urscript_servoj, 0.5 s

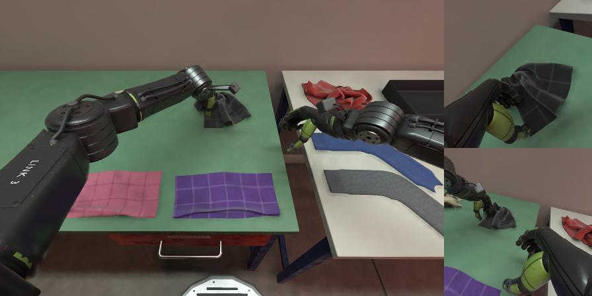R joints 69 66 -80 116 59 -40 69, 492 -178 957, 1 50 -86, 100 1 2, 70, tips 15 4 124, 21 89 125, 4 89 125, -13 90 122, -27 89 109. L joints 77 7 -92 47 56 -51 47, 688 46 873, 0 1 -100, -100 9 0, 46, tips 15 -16 124, 21 -77 125, 4 -77 125, -13 -78 122, -27 -80 109. Torso joints 440. Base. Head 0 52. Camera 100 -2 1402, 62 0 -79, 0 -100 0
servoj([1.2024, 1.1449, -1.4044, 2.0257, 1.0272, -0.7040, 1.2069]) # right
rq_move(70) # right
set_thumb([0.015, 0.004, 0.124]) # right
set_index([0.021, 0.089, 0.125]) # right
set_middle([0.004, 0.089, 0.125]) # right
set_ring([-0.013, 0.090, 0.122]) # right
set_little([-0.027, 0.089, 0.109]) # right
servoj([1.3502, 0.1286, -1.5991, 0.8165, 0.9711, -0.8866, 0.8250]) # left
rq_move(133) # left
set_thumb([0.015, -0.016, 0.124]) # left
set_index([0.021, -0.077, 0.125]) # left
set_middle([0.004, -0.077, 0.125]) # left
set_ring([-0.013, -0.078, 0.122]) # left
set_little([-0.027, -0.080, 0.109]) # left
set_torso([0.440])
set_base([0.000, 0.000, 0.0000])
set_head([0.0041, 0.9003])

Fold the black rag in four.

rq_move(69) # right
set_little([-0.028, 0.091, 0.108]) # right
servoj([1.2996, 0.0936, -1.5920, 0.7272, 0.9730, -0.8191, 0.7647]) # left
rq_move(132) # left
set_base([0.000, 0.000, 0.0001])
set_head([0.0029, 0.9000])
